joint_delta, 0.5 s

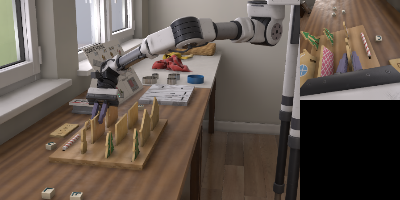R joints -50 95 118 82 123 93 -129, 796 297 84, 0 77 -64, 100 0 0, 16. Torso joints 651. Base. Camera 327 1552 511, 21 -94 -26, -98 -22 0

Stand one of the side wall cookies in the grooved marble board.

R500499501498501498500492 B500500500
